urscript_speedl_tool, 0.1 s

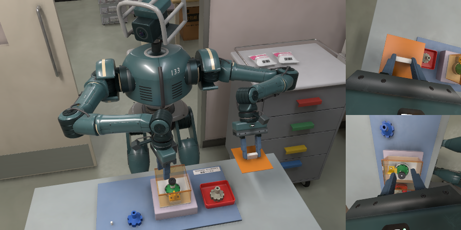R -58 768 708, -3 100 -3, -43 2 90, 40. L 253 759 770, 8 87 -49, -99 0 -17, 39. Base. Camera 927, -2 60 80, 100 3 0

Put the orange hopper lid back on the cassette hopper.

speedl(in_tool([0.124, 0.072, -0.019, 0.12, 0.26, -0.60]), a=5) # right
rq_move(162) # right
speedl(in_tool([0.013, 0.224, -0.001, 0.00, 0.00, 0.00]), a=5) # left
rq_move(187) # left
set_base([0.000, 0.000, 0.00])
